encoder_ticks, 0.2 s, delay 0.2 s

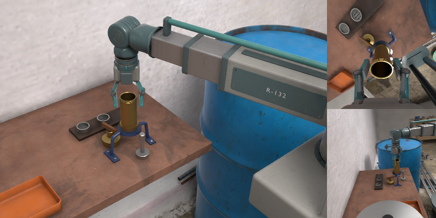R joints -20 91 85 79 0 -92 -124, 635 214 178, 0 0 -100, -58 -81 0, 60. Torso joints 631. Camera -279 803 929, 64 -50 -58, -61 -79 1
1820,3087,85,79,2049,1007,635,60,631

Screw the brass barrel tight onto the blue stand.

1820,3087,85,79,2049,1007,635,40,631
